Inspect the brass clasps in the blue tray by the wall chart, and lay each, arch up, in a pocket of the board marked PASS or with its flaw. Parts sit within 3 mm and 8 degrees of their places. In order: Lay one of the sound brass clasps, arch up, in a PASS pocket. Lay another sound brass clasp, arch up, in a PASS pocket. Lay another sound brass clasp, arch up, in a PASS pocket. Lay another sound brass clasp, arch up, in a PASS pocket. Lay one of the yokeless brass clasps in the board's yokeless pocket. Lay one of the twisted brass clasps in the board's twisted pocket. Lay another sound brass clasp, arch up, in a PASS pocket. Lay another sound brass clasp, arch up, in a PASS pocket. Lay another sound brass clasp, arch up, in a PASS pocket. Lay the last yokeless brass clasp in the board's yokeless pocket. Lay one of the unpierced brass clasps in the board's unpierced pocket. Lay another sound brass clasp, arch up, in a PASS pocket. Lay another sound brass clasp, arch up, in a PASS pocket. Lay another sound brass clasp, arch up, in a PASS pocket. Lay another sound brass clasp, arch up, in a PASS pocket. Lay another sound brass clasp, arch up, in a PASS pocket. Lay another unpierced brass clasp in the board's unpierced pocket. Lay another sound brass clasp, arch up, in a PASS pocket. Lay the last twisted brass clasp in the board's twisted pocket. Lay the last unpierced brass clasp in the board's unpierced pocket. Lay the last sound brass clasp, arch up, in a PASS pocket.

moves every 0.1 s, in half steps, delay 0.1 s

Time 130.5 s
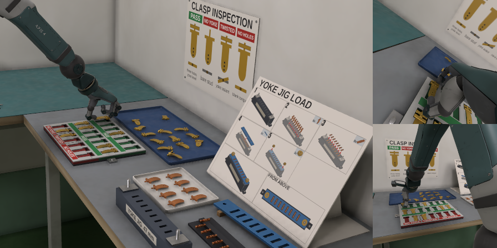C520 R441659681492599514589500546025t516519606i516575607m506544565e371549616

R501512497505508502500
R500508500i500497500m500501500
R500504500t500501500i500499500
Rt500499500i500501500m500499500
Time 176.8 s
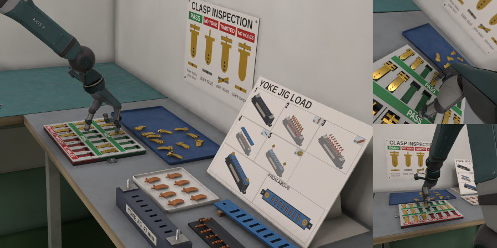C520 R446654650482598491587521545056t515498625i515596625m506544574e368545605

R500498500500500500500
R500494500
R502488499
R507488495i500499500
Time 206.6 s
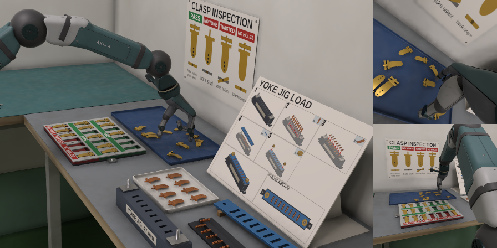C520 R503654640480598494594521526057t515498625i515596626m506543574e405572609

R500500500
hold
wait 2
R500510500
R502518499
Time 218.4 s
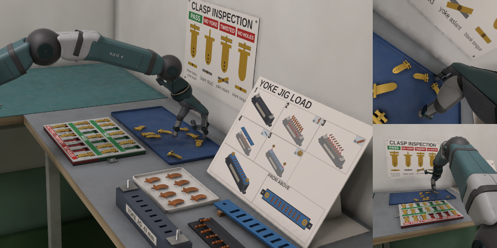C520 R513657653487599496594513532057t515498625i515596625m506544574e412585615

R491498474499504504500
R488498466499504504500
R488498466499504504500
R487498462498506505500
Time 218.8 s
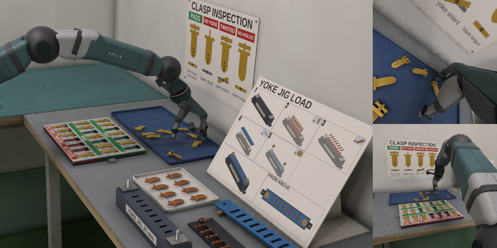C520 R511657648485599495594516529057t515498625i515596625m506544574e410581612

R489498462
R493492475498500501500
R499488490498494494500t500505500i500493499
R507494502495486487500t500509496i500486487
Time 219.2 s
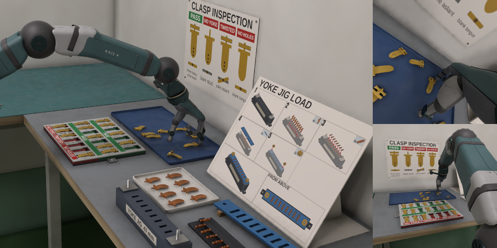C520 R509656642484599495595517528056t515498625i515595625m506544574e409578610

R515500505493478481500t500511490i501485483
R518514509492476477500t500512483i500494489
R517524507492476477500t500508487i500499495
R510524505493482481500t499501501i500497497m500500499
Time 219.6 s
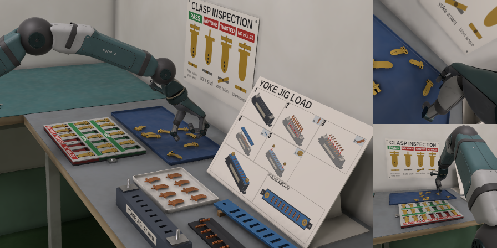C520 R513657643499599489591506541033t516513612i516579610m506544574e408577610

R505516502495486485500t499499502i500499498m500499500
R501508502t500501498i500500501
Rt500505495i500498501m500500498
Rt500499499i500499499m500501500
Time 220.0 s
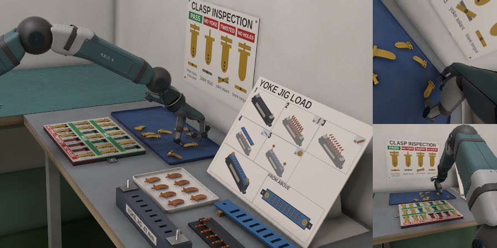C520 R514660643508599485588500548031t515515610i516578609m506543574e407576610

Rt500499503i501497498m500500499
Rt500502500m500500497
Rt501501497i500502500m500500501
hold
Rt500499498
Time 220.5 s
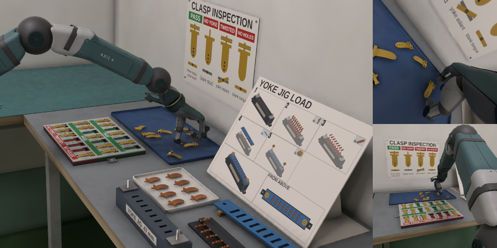C520 R514661643508599486588500548029t516516608i516577607m506544573e407576610

hold
hold
R501510502505506502500
R501518504508512506500
R501518504508510504500
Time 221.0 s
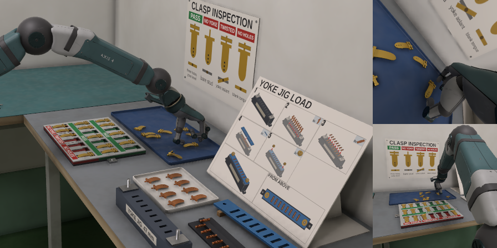C520 R514662643506599488590500544030t516516607i516578607m506544574e408577610

R501510502
hold
hold
Rt500503499i500495500
hold
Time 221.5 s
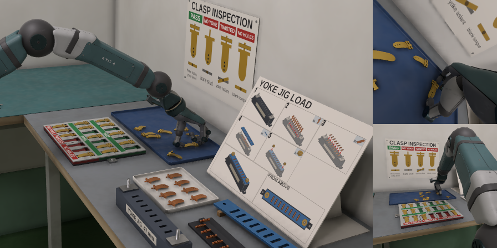C520 R514664644505599489590500543030t516516607i516578607m506544574e409578611

Rt501504499i501495500
Rt501505499i501495500
Rt500502500i500499500
Rt500504499i500497499m500500497
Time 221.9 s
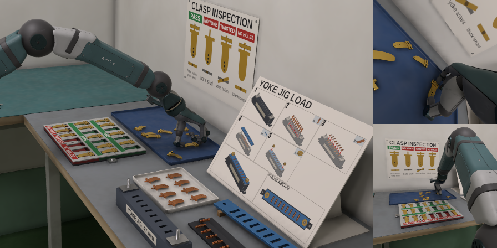C520 R514664644505599489590500543025t516518607i517574608m506544574e409578610

hold
Ri501496499m500500497
Rm500500497
hold
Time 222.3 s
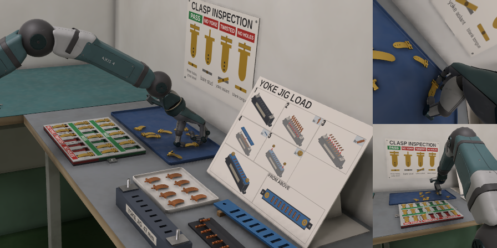C520 R514664644505599489590500543025t516519607i517574608m506544570e409578610

Rm500500497
hold
R497492499m500500497
R495482498
R480472492498498501500
R459470487m500501498
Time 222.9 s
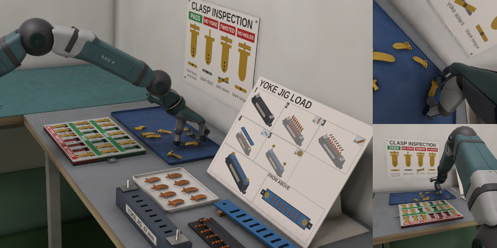C520 R514661643506599489590500543025t516519607i517574608m506544566e407575610

R435476478497498499500
R413486471
R401496465
R396498463498498501500
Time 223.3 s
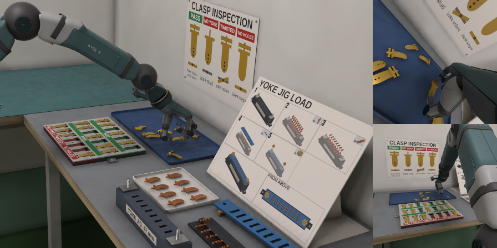C520 R499657638507599488590499544026t516519607i517574608m506545564e395561606

R398500464
R403500466498498501500
R418502472498498501500
R434504476
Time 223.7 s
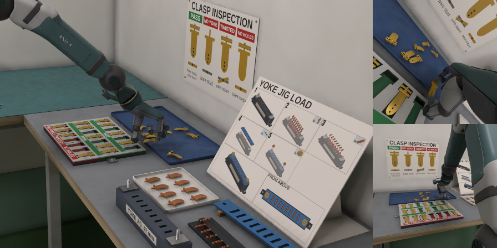C520 R479657631508599487589499545026t516519607i517574608m506545564e382551602

R459510485
R476512492498498501500
R492508496
R497502499499500503500
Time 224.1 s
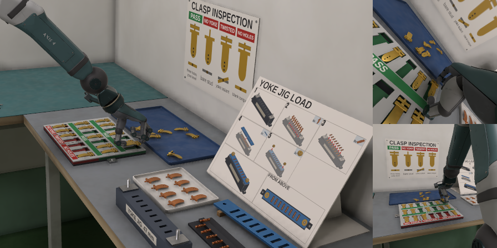C520 R471659628508599486589499546026t516519607i517574608m506545564e378549601

hold
hold
hold
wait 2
R501506497499498498500
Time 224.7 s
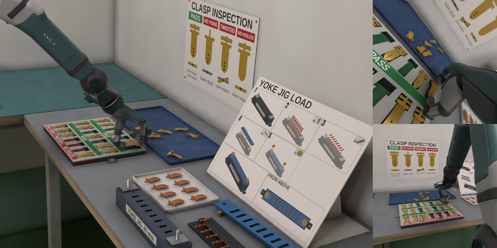C520 R471659628507599486589501546026t516519607i517574608m506545564e379549601

R501510497497496497500
R501512497
R500508500t499503500i500496499
R500504500t500501500i500499500
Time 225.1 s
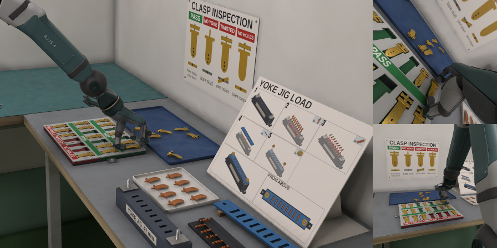C520 R471661628508598485588500548026t516519607i517574608m506545564e380550601

Rt500499500i500501500
Rt500497500i500504500
Rt499497501
Rt499498500
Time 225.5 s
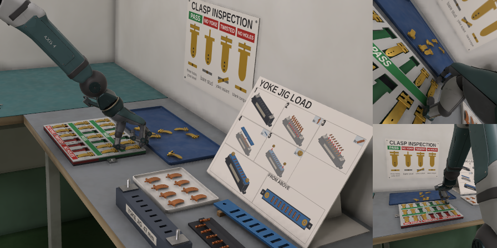C520 R471661628508598485588500548029t516516607i517576607m506545564e380550601

hold
Ri500502501
Rt501500500
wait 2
R500494500501502502500i499503501
R503484501t499497505i498508508m500500502
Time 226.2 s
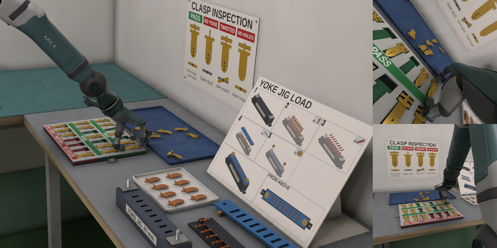C520 R471661628508599485588500547031t516516607i516578608m506545564e379550601

R511468507502504506500t500492513i499517517m500499505
R521458516505506507500t498484516i500513515m500500506
R539464537505506509500i501506507m500500506
R555476555505502509500t500491504i500501501m500499505
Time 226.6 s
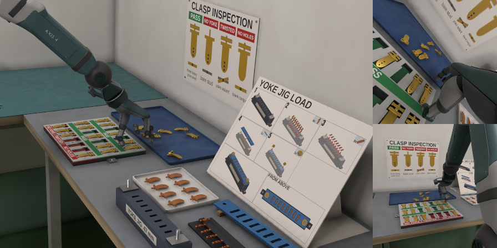C520 R475654632503599487590503544053t514501624i515595625m506544571e380550602

R568490567503502509500i500501500
R574496571505502507500
R575498575505502507500t500499500m500500501
R573498576505502507500
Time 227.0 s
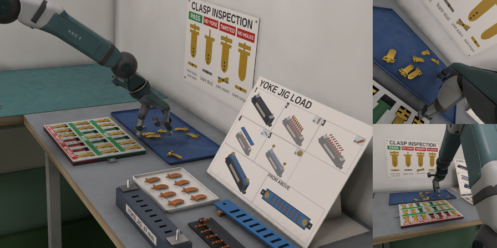C520 R489652646496599490590508543056t516498624i515596625m506543574e392559609

R570500573505502507500
R566500568505504507500
R558502556505506507500
R546504545503506508500
